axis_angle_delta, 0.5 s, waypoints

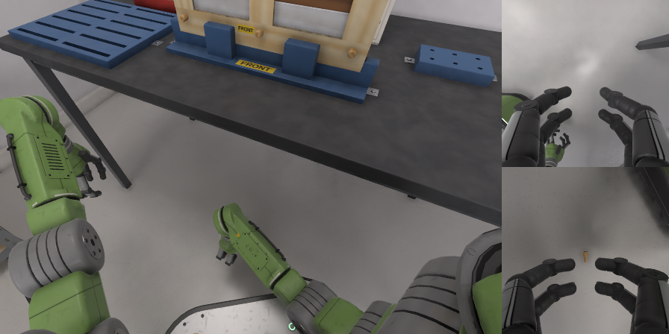R 408 5 136, 0 0 -100, -77 63 0, 24, tips 19 -20 130, 18 20 131, -18 20 131, -18 -20 130. L 552 383 434, 0 0 -100, 100 -1 0, 39, tips 19 28 147, 18 -28 146, -18 -28 146, -18 28 146. Base. Head -9 52. Camera 107 -10 999, 61 -9 -78, -15 -99 0

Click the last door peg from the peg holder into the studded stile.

right position: 0.0 0.0 -4.0; rotation: -0.54 -0.21 0.82 0.7; gripper: 2.4; index: 0.0 0.0 0.0; middle: 0.0 0.0 0.0; ring: 0.0 0.0 0.0
left position: 0.0 0.0 -4.0; gripper: 4.0; thumb: 0.0 0.0 -0.1; index: 0.0 0.0 0.0; middle: 0.0 0.0 0.0; ring: 0.0 0.0 0.0
base: 0.0 0.0 0.0
